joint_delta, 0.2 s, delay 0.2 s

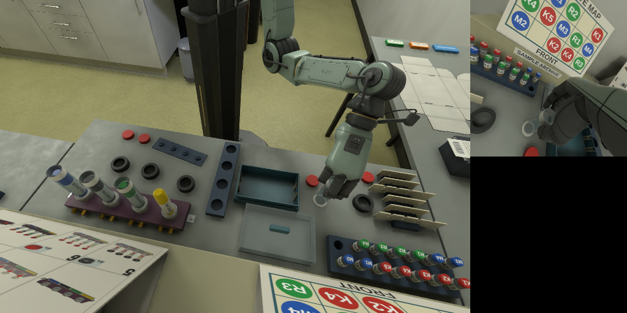R joints 18 17 98 -29 -91 48, 588 -263 117, -1 0 -100, 29 -96 0, 39, tips 20 27 149, 31 85 150, 8 85 150, -13 48 80. Torso joints 755. Base. Camera 572 -648 622, -38 43 -82, 73 68 2

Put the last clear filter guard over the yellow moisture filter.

R500499498500503502487t500505500i500492500m500492500r500500500 B500500500
